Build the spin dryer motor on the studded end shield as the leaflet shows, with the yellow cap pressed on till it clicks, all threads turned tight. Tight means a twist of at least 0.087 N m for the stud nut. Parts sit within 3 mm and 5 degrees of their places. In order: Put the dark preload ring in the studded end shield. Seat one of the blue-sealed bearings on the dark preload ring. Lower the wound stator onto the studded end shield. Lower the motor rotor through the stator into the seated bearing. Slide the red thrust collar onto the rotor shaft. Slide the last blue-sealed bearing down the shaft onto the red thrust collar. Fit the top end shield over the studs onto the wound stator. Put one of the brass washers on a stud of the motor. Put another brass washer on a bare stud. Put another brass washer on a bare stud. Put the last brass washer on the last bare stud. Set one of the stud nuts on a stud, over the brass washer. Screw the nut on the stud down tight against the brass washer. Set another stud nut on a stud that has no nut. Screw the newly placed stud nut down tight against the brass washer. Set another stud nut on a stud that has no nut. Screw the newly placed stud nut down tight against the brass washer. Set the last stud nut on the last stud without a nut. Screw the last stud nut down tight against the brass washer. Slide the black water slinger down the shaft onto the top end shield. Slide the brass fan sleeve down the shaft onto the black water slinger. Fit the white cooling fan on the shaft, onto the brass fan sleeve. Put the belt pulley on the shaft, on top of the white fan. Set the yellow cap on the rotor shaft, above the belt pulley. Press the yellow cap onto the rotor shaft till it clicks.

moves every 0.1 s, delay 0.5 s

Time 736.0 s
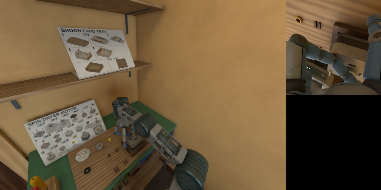C530 R467658371508591459598500519003t500489628i598500656m500511628r402500655e502598344

R500500499500476500500i513500491r486500490
R501500499500471500500i510500492
R502499500501458500500i508500493r495500495
R502499501502447499500i505500496
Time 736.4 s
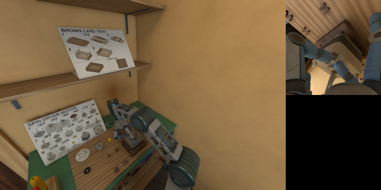C530 R469657371531591472567500574011t500485627i605500652m500515628r394500651e499585342

R500500502502441499500r498500498
R499500502501440499500
R500500501501441499500i501500499
R498500500501441499500
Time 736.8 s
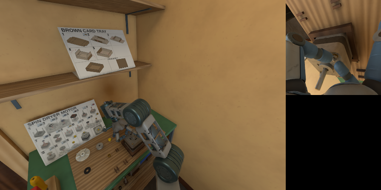C530 R469657372537592487530502595011t500485627i620500642m500516628r378500640e492571337

R498500500501441500500
R499500499500449500500
R500500499500472500500
R499500500500492501500
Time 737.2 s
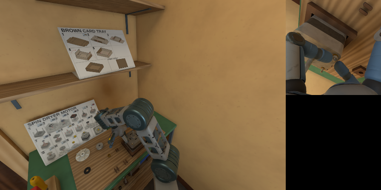C530 R469657373533592521445500584012t500485627i623500639m500516628r376500638e494564327

hold
hold
hold
Rt500502500m500497500
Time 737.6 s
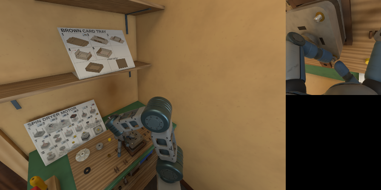C530 R467658374509591540402501520012t500485627i624500638m500516628r376500638e510559320

R501500500t500505500m500495500
Rm500495500
R500500500500502500500t500505500m500495500
R500500500500512499500t500505500
R501500500500524499500t500501499m500498498
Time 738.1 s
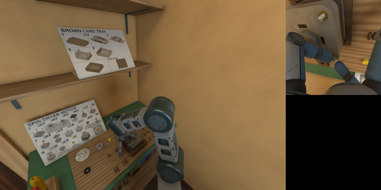C530 R467658374507591540402500518012t500485627i624500638m500516628r376500638e513558319

R500501500500540500500t500502496i498500502m500494494r504500504
R500501500500553500500t500504494i494500505m500491490r507500506e460514514
R500501500500559500500t500505494i493500506m500490490
R501500500500559500500i493500506r507500505
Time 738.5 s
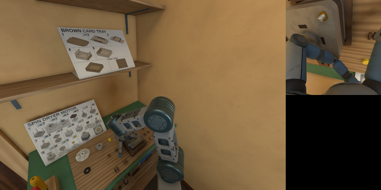C530 R467658374507591540402500519003t500490628i624500638m500511628r376500638e513558319

R500500500500559500500i493500505r507500505
R500500500500557500500i493500505r507500505
R501500500500551500500i493500505r507500505e499516525
R500500500500545500500i493500505r507500505
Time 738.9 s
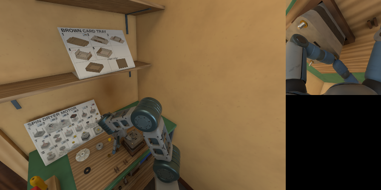C530 R468657373528591529427500569002t500490627i622500640m500511628r378500640e500562323

R500500500500540500500i493500505r507500505e528527519
R501500501500533500500t500505496r507500504
R502500500500526501500i498500501r506500504
R501500500500524501500i501500499r504500502
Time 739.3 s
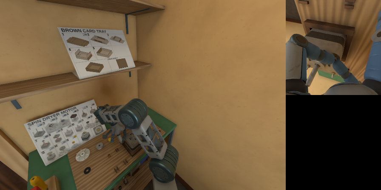C530 R468658372540591501497500600002t500490627i615500646m500511628r386500646e489568333

R501500500500524502500r504500502
R501500500500531501500i499500501r501500500
R501500500500544501500i496500502r502500501
R500500499500543501500i497500502r502500501
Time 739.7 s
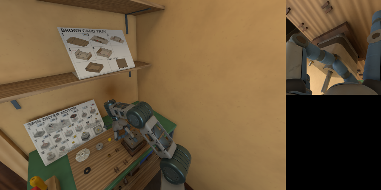C530 R468658371532591474564499577002t500490627i606500652m500511628r394500652e496580341

R500500499500524500500i500500499r503500501
Ri499500500
R501500500500500500500
Ri495500502
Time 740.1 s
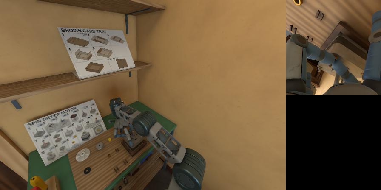C530 R468658371519591464589499545002t500490627i607500652m500511628r400500655e501594343

hold
Rt500503497i498500501m500495495
R501500500500499500500t500501500i503500499m500499500
R501500499500493500500t500498500m500502500
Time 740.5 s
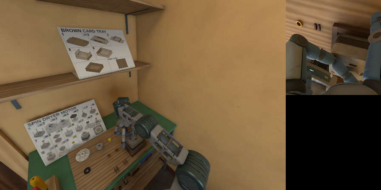C530 R467658371503591459600500506001t500490627i604500653m500510628r402500656e503600344

R501500499500483500500t500496500m500505500
R501500499500469500500t500495500
R502499500501454500500i501500499r498500499
R501498500501451500500i511500493r487500493
R500498500500462500500i514500491r482500489
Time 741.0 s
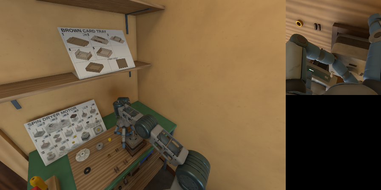C530 R467658371503591459600500507002t500490627i601500654m500510628r403500656e503600344

R500499500500473501500i514500490r482500489
R500500500500477501500i511500491r485500489
R501500499501478500500i507500494r490500492
R501499499501473499500i506500495r493500494
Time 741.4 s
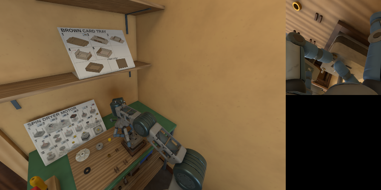C530 R468658371520591464587500549011t500485627i603500653m500515628r402500656e501593343

R502499500501459499500
R502500501501447499500
R500500501501442499500
R500500502501441499500
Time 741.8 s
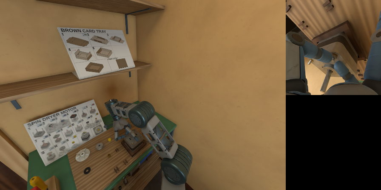C530 R468657371533591477554501584012t500484628i618500643m500515628r383500644e496575340

R499500502501441499500
R498500500501441500500
R498500499501441500500
R500500499501449500500
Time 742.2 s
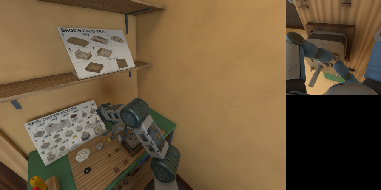C530 R469657372540592500499501600012t500484628i623500639m500515628r376500638e491568332

R500500499500471500500
hold
hold
hold
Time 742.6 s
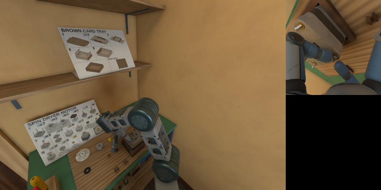C530 R468658374525592532421500561012t500484628i624500639m500515628r376500638e502561322

Rt500505500m500495500
hold
Rt500505500m500495500
R500500500500502500500t500505500m500495500
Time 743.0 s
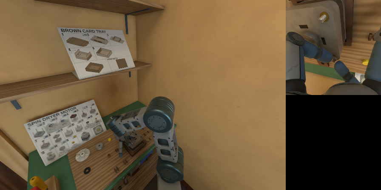C530 R467658374507591540401500517012t500484628i624500639m500515628r376500638e512558319

R500501500500512500500t500505500m500499500
R500501500500525500500t500501498m500497497
R500501501500540500500t500503496i498500502m500493493r505500504
R500501501500553500500t500504494i494500505m500490490r507500506e461516515
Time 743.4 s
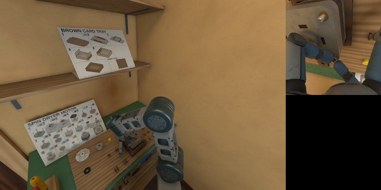C530 R467658374507591540402500518005t500488628i624500639m500512628r376500638e513558319

R500501500500559500500t500505494i493500506m500490490
R501501500500559500500i493500506r507500505
R500501500500559500500i493500505r507500505
R500500499500558500500i493500505r507500505
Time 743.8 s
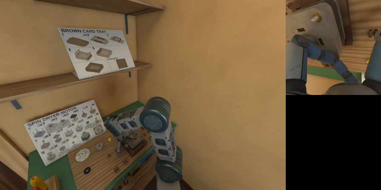C530 R467657374515591538407500536002t500491629i624500639m500512629r376500638e508559320

R501500500500551500500i493500505r507500505
R500500500500544500500i493500505r507500505e512516522
R500500500500539500500i493500505r507500504e527525519
R501500500500531501500t500505496i495500503r507500504
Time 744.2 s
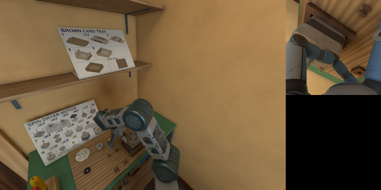C530 R468658373538591514464500593002t500490627i617500644m500511628r383500644e492566328

R501499500500523501500i499500501m500491492r507500504
R502499500500519501500i503500498r507500503
R501500500499519501500
R501500499499520501500
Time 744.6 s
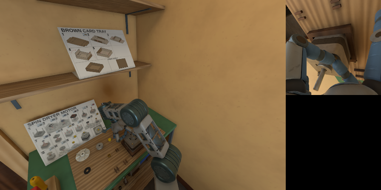C530 R468658372537591484541500591002t500490627i610500650m500511628r391500650e491572338

R501500499500525501500
R501500499500539500500
R500500499500545500500
R500500499500528501500
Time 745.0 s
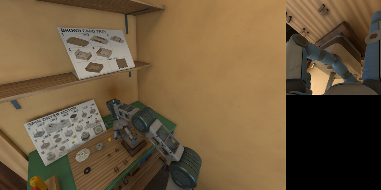C530 R468658371529591471573499569002t500490627i606500652m500511628r399500654e500588342

R501500499500509500500
hold
hold
Rt500504497m500494495
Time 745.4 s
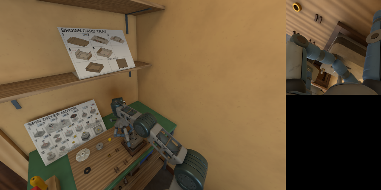C530 R468658371513591461595500532001t500490627i609500651m500511628r402500655e502597344

R501500499500497500500t500501499m500499499
R501500499500487501500t500498500m500502500
R501500499501474501500t500496500m500504500
R502499499501459500500t500495500m500505500
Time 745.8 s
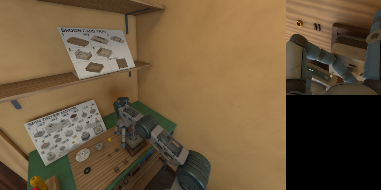C530 R467658371503591459600500506001t500490627i609500651m500510628r402500655e503601344

R502499499501450500500i501500499r498500499
R500499499500459500500i505500496r491500496
R500499500500474500500i510500493r486500492
R500499501500482501500i510500492r482500489
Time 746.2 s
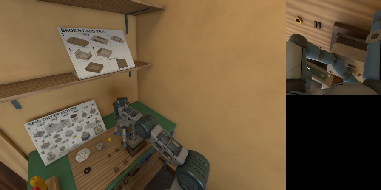C530 R467658371508591460598500519003t500489627i609500651m500511628r402500655e503600344

R500499500501484501500i509500492r483500488
R500499499501484500500r487500490
R501499499501483499500i505500495
R502499500501480499500r495500496
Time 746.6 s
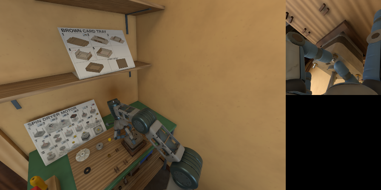C530 R469658371530591471569500572012t500484627i611500649m500515628r398500653e500587342

R501500500501466500500
R500501501500450499500
R500500501501442499500
R500500502501440499500
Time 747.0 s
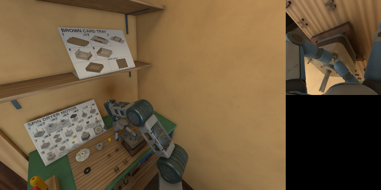C530 R469657371535591480549501587012t500484627i621500641m500515628r380500641e495574340

R500500501501440499500
R498500501501441500500
R498500500501441500500
R499500499501445500500
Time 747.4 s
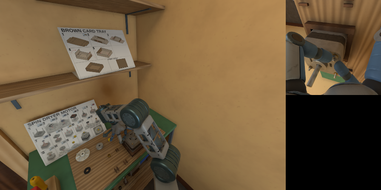C530 R469658372540592502492501600012t500484627i624500639m500515628r376500638e491568333

R499500499500466500500
hold
hold
hold
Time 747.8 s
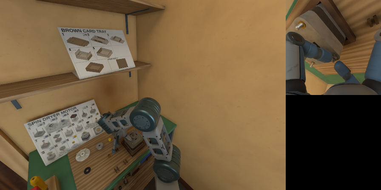C530 R468658374522592533417500556012t500484627i624500639m500515628r376500638e501561323

hold
hold
Rt500505500m500495500
hold
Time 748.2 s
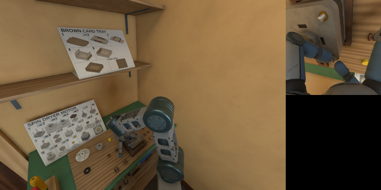C530 R467658374507591540401500517012t500484627i624500639m500515628r376500638e513558319

Rt500505500m500495500
R500500499500502500500t500505500m500495500
R500500499500512500500t500503500m500495500
R500500500500524500500t500502497m500496496r501500501
R500501500500540500500t500503495i496500503m500493492r504500504
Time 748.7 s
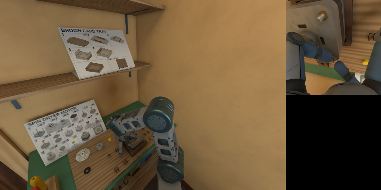C530 R467658374507591540402500518012t500484627i624500639m500515628r376500638e513558319

R501501500500553500500t500506493i493500506m500490489r507500506
R501500500500559500500r507500506
R501500499500559500500i493500505r507500506
R500500499500559500500i493500505r507500505
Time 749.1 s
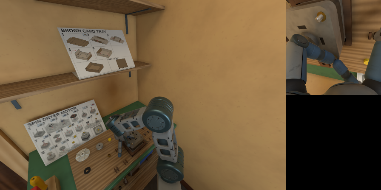C530 R467658374509591540402500521002t500490629i624500639m500511629r376500638e511558320

R500500499500557500500i493500505r507500505e486518526
R500500499500548500500i493500505r507500505
R501500500500540500500i493500505r507500505
R500500500500536500500i493500504r506500504e520511519
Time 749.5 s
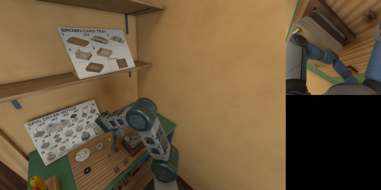C530 R468658373533592522444500583002t500490628i618500643m500511629r381500643e496563325

R501500500500534500500i493500504r502500501e526506519
R501500500500532501500e520494516
R501500500500532501500i495500503r500500499
R501500499500533502500t500505496i496500502r503500501
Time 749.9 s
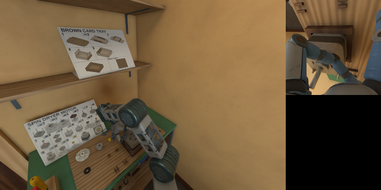C530 R468658372539591490524500597002t500490627i611500649m500511629r389500649e489570335

R501500499500539502500r505500503
R501500499499545502500r507500504
R500500499499536502500i498500501r506500503
R500500499499517501500r503500501
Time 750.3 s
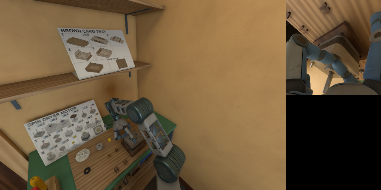C530 R468658371531591472570499572001t500490627i603500653m500511628r394500652e496572343

hold
Rt500506495r502500501
hold
hold
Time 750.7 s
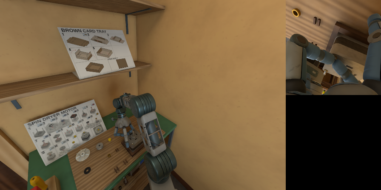C530 R467658371510592461598499522001t500490627i599500655m500510628r398500654e498567345

Rt500504497m500493494
R500500499500497501500t500501499m500498498r499500499
R501500499500488501500t500499500m500501500
R501500498500477500500t500496500m500504500
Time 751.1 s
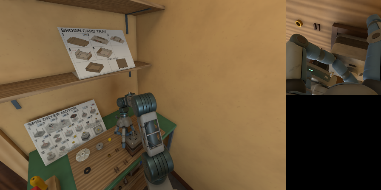C530 R467658371503591459600500507001t500490628i598500656m500510628r402500656e499567345

R501499498501467500500t500495500m500506500
R501499499501461500500m500505500
R501499500501459500500t500498500i509500495r491500496
R500499500500460500500i515500491r483500490
R500499499500462500500i517500490
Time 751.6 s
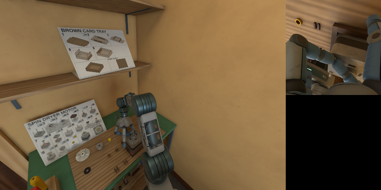C530 R467658371506591459599500514002t500489628i598500656m500510628r402500656e499567345

R500499498501462500500i516500489r486500490
R500499499502454500500i513500490r489500492
R501500501502445499500r492500493
R500500501502440498500i506500495r494500495
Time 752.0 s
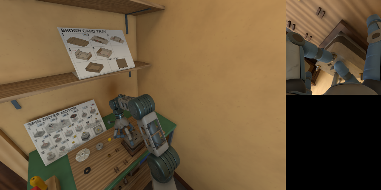C530 R469658371525591468578500563012t500484628i599500656m500516628r401500655e497569343

R499500502502439499500r497500497
R498500502501440499500
R498500501501440499500
R498501499501441500500
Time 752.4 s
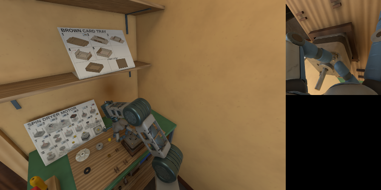C530 R469657372537592488528501596012t500484628i618500643m500516628r383500644e492569336

R499501498500444500500
R499500499500464500500
R499499500500486501500
R499500500
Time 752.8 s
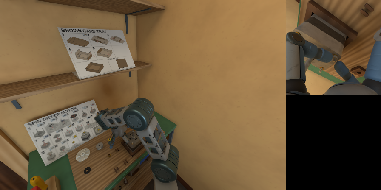C530 R469658374533592523442500582012t500484628i623500639m500516628r377500639e496563325

hold
R500500500500501500500t500505500m500495500
hold
R500500500500501500500t500505500m500495500
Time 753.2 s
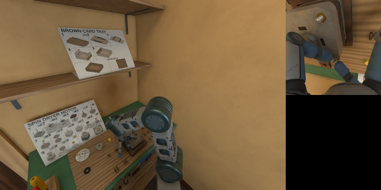C530 R467658374508591540402500519012t500484628i624500638m500516628r377500639e511558319

Rt500505500m500495500
R500500500500502500500t500505500m500495500
R500500500500511500500t500501498m500498497
R500501501500523500500t500503495i498500502m500494493r502500502
